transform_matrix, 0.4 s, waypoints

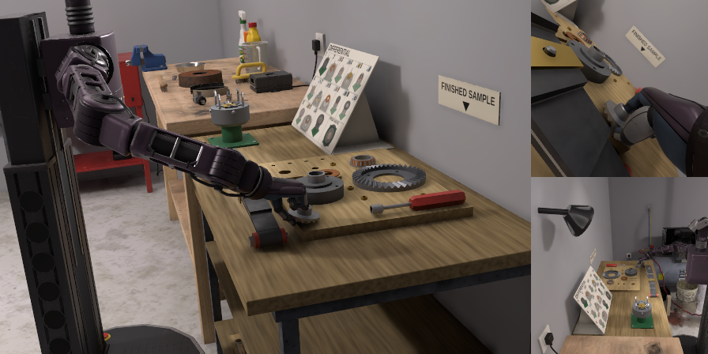R 522 -474 34, 29 11 -95, 88 36 31, 2, tips 13 29 103, 14 50 103, 6 38 54, -8 35 48, -18 35 43. Base. Camera 422 -1680 514, 3 95 -31, 100 -6 -7
matrix: -0.377 0.879 0.292 0.522 0.926 0.361 0.110 -0.474 -0.009 0.312 -0.950 0.034; gripper: 0.002; thumb: 0.013 0.029 0.103; index: 0.014 0.050 0.103; middle: 0.006 0.038 0.054; ring: -0.008 0.035 0.048; little: -0.018 0.035 0.043
base: 0.000 0.000 0.000

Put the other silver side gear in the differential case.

matrix: -0.377 0.880 0.289 0.522 0.926 0.361 0.109 -0.474 -0.008 0.309 -0.951 0.039; gripper: 0.000; thumb: 0.014 0.040 0.100; index: 0.014 0.044 0.102; middle: 0.006 0.038 0.053; ring: -0.008 0.036 0.047; little: -0.018 0.034 0.043
